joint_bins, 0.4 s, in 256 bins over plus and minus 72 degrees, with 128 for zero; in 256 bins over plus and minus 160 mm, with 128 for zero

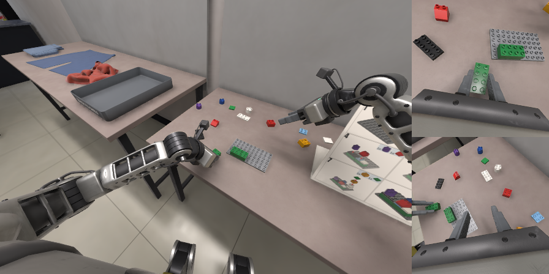R joints 49 45 -35 100 -109 76 -10, 546 -191 158, 45 46 -77, 72 -70 0, 48. L joints 29 32 -51 117 -153 70 25, 445 50 22, 52 -37 -77, -58 -81 0, 31. Torso joints 342. Base. Camera 119 15 457, 68 13 -72, 19 -98 0

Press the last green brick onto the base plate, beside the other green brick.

128 128 128 128 128 128 128 112 129 128 128 129 129 129 128 1 128 128 128 128
